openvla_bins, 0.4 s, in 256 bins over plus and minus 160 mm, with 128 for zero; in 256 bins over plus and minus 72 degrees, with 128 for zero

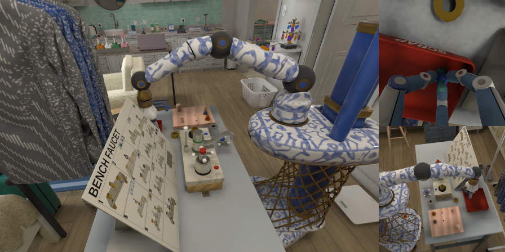R -173 37 853, 5 83 56, -16 56 -82, 17, tips 0 -17 146, 14 9 145, -13 8 145. Base. Camera 536, -4 -83 -56

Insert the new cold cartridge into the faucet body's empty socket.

127 117 120 128 129 129 45 128 125 128 131 129 128 125 130 128 128 128 128
